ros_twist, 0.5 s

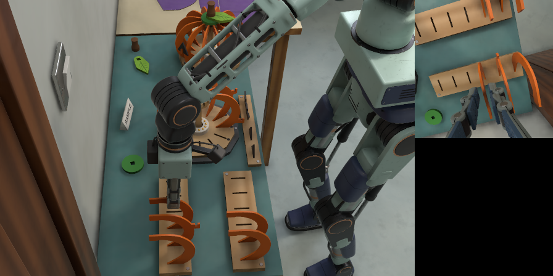R 589 287 951, 6 -2 -100, 13 99 -1, 20. Base. Camera 641 892 1848, -13 -63 -76, -98 19 1

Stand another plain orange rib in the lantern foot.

twist: {linear: {x: 0.001, y: -0.001, z: -0.030}, angular: {x: 0.00, y: 0.00, z: 0.00}}
gripper: {position: 0.020}
cmd_vel: {linear: {x: 0.000, y: 0.000}, angular: {z: 0.000}}
